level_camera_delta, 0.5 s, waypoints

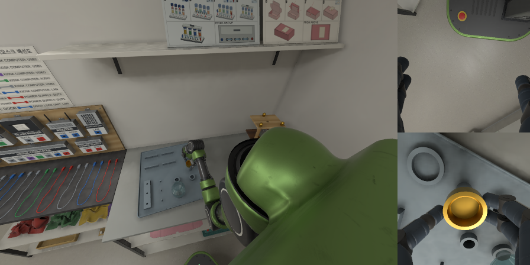R -68 773 568, 0 100 0, 74 0 -67, 44, tips 0 -31 145, 12 31 147, -12 30 147. L -183 874 -217, -9 99 8, 72 12 -68, 126, tips 0 75 145, 12 -74 147, -12 -74 147. Base. Head -47 41. Camera 1617, 0 65 76, 100 0 0

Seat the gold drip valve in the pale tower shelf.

R532388520500502500485t500513497i500488498m500490498 L500500500 B500500500
